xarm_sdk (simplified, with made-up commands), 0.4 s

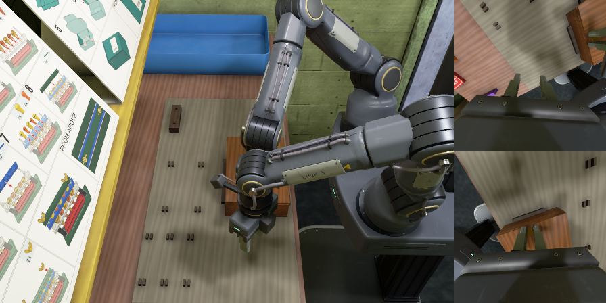R 393 115 105, 1 0 -100, 97 -25 1, 14. L 412 293 179, 0 0 -100, -60 -80 0, 41. Base. Camera 453 840 1050, 2 -68 -73, -100 -2 0
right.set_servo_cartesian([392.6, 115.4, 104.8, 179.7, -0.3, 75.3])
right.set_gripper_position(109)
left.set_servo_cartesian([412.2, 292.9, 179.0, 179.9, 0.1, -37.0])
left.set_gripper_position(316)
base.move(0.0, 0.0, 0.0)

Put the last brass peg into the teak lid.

right.set_servo_cartesian([392.1, 114.1, 107.9, 179.8, -0.2, 75.3])
right.set_gripper_position(202)
left.set_servo_cartesian([412.5, 293.0, 178.9, 179.9, 0.1, -37.0])
